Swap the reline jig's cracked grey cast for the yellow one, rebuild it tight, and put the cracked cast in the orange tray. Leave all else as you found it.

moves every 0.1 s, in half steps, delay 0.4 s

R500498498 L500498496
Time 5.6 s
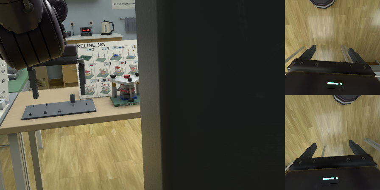C515 R568560453500600500401500490110e568510365 L447550447500600500401500489110e460504365

hold
R500494502502500498500 L500498498
R498490510506498498500
R498484518512498496500
R495476526516498494500
R493470532518496492500
R489466538522494492500
R483462542526492493500
R473458543528490493500e530496507
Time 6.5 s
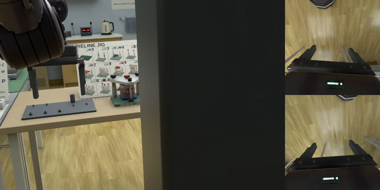C515 R567558457503600506401503489110e569510365 L447550447500600500401500489110e460504365

R465454543530488493500e534494505
R453454537532484493500e538492505
R443456531534482493500e542492505
R432460521534478495500
R420464508534474497500
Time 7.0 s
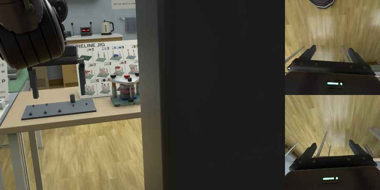C515 R562548469508595529402514483110e576510366 L447550447500600500401500489110e460505365

R412472492534470499500
R405482474530466501500
R403490458524462500500
R409500442516456494500e546470517
R431510435506450478500e551452541
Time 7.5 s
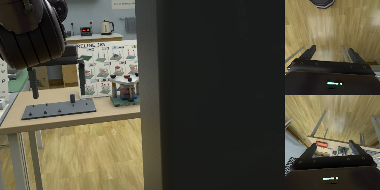C515 R543537475504580559408526470110e588507367 L447550447500600500401500489110e460505365

R469514439501446462500e549440555
R499510452501440452500e545432557
R513500458503432448500e541426553
R515494454501424450500e539424545
R521496446499420454500e537424535
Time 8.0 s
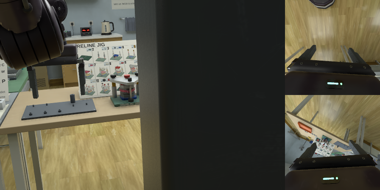C515 R521537461484571568431542440110e603499371 L447550447500600500401500489110e460504365

R535502441495422456500e538424525
R553506435489428456500e536426517
R569508431485436458500e534430509
R581510432483444462500e532434501
R587506432481452466500e528440495
